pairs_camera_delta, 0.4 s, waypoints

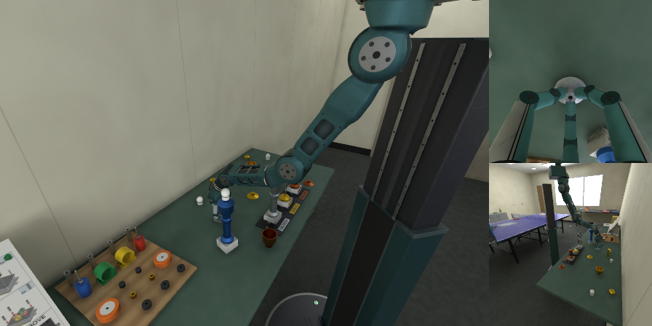R -106 225 1012, -1 88 47, 70 34 -63, 14, tips 0 -16 151, 13 8 151, -13 7 151. Base. Camera 697, 1 -88 -47

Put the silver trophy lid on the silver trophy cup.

position x=+5 y=-16 z=-8 rotation rx=-0.2 ry=+0.3 rz=-0.1 grip=-14 thumb thumb_x=+0 thumb_y=+13 thumb_z=-6 index index_x=-16 index_y=-9 index_z=-9 middle middle_x=+15 middle_y=-9 middle_z=-9 | base forward=+0 left=+0 turn_left=+0.0
